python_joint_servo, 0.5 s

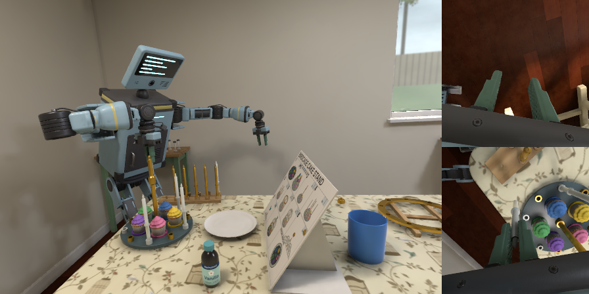R joints 118 49 -87 129 -83 93 -20, 377 -188 240, -1 1 -100, 99 16 -1, 10. L joints 106 79 -89 62 88 -77 -107, 448 708 153, 8 9 -99, 100 -1 8, 40. Torso joints 433. Base. Camera 1247 -778 470, -61 77 -19, 79 61 -6
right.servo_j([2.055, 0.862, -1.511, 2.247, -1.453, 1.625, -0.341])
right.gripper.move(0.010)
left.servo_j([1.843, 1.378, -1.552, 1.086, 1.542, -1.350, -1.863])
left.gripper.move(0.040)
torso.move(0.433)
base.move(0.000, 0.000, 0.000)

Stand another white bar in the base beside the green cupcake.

right.servo_j([1.958, 1.042, -1.556, 2.162, -1.570, 1.570, -0.658])
right.gripper.move(0.000)
left.servo_j([1.840, 1.376, -1.554, 1.083, 1.543, -1.347, -1.864])
